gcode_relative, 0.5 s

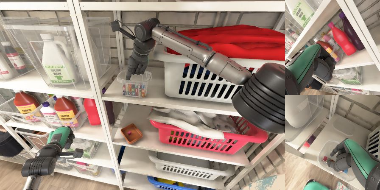R 549 162 1272, -25 32 -91, 97 9 -24, 7, tips 15 31 124, 16 62 125, 7 44 74, -10 41 66, -22 39 59. L 388 410 1016, 46 19 -87, -80 -33 -50, 0, tips 21 -44 80, 18 -48 125, 6 -44 75, -10 -40 66, -22 -38 60. Camera 87 16 1528, 80 15 -58, 18 -98 0

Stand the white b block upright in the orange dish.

T1 G91 G1 X-1.2 Y-0.2 Z-2.4 A0.6 B5.1 C0.1 S6.8
